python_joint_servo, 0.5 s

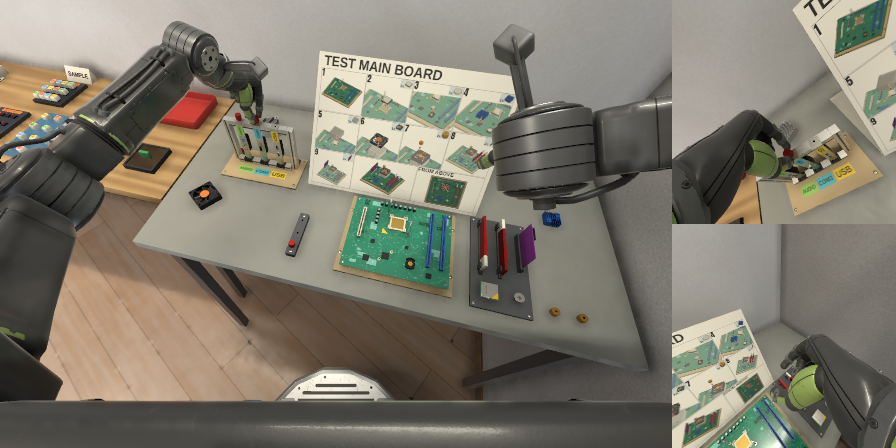R joints 123 48 -117 141 -118 106 -6, 420 -246 273, 56 9 -82, 23 -97 5, 19, tips 15 23 125, 15 70 125, 6 44 74, -10 40 66, -21 39 60. L joints 72 27 -61 61 57 -63 15, 686 187 154, 1 0 -100, -97 25 -1, 1, tips 13 -35 125, 18 -58 125, 7 -44 69, -10 -42 63, -22 -41 56. Torso joints 450. Base. Head 0 56. Camera 95 -1 587, 56 0 -83, 0 -100 0
right.servo_j([2.139, 0.844, -2.034, 2.469, -2.051, 1.846, -0.104])
right.gripper.move(0.019)
right.move_thumb(0.015, 0.023, 0.125)
right.move_index(0.015, 0.070, 0.125)
right.move_middle(0.006, 0.044, 0.074)
right.move_ring(-0.010, 0.040, 0.066)
right.move_little(-0.021, 0.039, 0.060)
left.servo_j([1.264, 0.477, -1.073, 1.066, 1.003, -1.095, 0.254])
left.gripper.move(0.001)
left.move_thumb(0.013, -0.035, 0.125)
left.move_index(0.018, -0.058, 0.125)
left.move_middle(0.007, -0.044, 0.069)
left.move_ring(-0.010, -0.042, 0.063)
left.move_little(-0.022, -0.041, 0.056)
torso.move(0.450)
base.move(0.000, 0.000, 0.000)
head.move(0.000, 0.979)

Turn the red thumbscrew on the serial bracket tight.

right.servo_j([2.138, 0.843, -2.034, 2.468, -2.052, 1.846, -0.104])
right.move_index(0.014, 0.070, 0.125)
right.move_middle(0.006, 0.044, 0.073)
right.move_little(-0.021, 0.039, 0.059)
left.servo_j([1.264, 0.477, -1.073, 1.063, 1.004, -1.094, 0.252])
left.gripper.move(0.000)
left.move_thumb(0.006, -0.039, 0.125)
left.move_index(0.025, -0.055, 0.125)
left.move_middle(0.007, -0.044, 0.068)
left.move_ring(-0.010, -0.042, 0.062)
left.move_little(-0.021, -0.041, 0.056)
